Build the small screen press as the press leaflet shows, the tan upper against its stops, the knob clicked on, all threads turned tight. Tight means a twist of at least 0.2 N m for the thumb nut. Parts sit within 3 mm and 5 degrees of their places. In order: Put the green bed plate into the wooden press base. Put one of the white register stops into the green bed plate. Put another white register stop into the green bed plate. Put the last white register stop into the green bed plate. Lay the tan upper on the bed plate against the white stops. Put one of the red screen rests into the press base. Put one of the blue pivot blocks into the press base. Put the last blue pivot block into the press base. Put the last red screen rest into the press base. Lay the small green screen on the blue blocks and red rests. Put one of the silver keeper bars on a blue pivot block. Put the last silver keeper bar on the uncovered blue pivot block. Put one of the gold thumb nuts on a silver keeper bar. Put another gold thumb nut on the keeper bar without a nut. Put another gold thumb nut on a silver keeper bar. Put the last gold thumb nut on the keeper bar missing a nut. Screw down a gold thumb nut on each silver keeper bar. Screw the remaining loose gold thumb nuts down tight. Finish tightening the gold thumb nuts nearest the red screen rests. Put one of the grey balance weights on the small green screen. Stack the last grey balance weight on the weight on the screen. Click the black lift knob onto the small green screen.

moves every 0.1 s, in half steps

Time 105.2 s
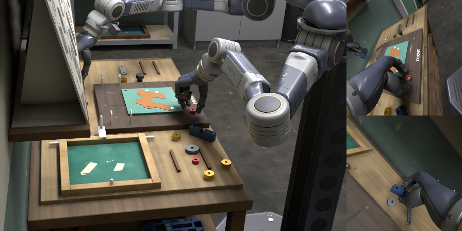C527 R438655611500600501416500445014t515531624i523560626m506560625r490541557l479541553e506611689 L524666595501600501571500430034t515477624i524429625m506426627r491460566l479461560e559627500

R554488565498416499500e534532565 L510476470500440500500m500503499
R554496565499416498500e527532544 L512482461498426501500m500504499
R554498564500416500500r499501499e521528529 L511486457498418501500
R551502562499420498500e515524516 L510492455498414501500
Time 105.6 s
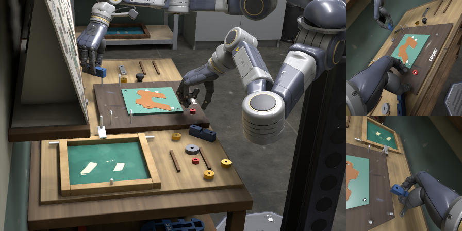C527 R449653626499600501465500406014t515531624i523560626m506560625r490542557l478541551e513618701 L526662588501600502597500475032t515477624i524429625m506429626r491460566l479461560e556628503

R546506558499426498500e508514506 L512496455498414501500e448492542
R539510549499438498500e502508501 L512500457498414501500e439458541
R534514538499452498500e499506498 L512506457498416499500e440436538
R524514526499466498500 L511512457498418499500e449426533
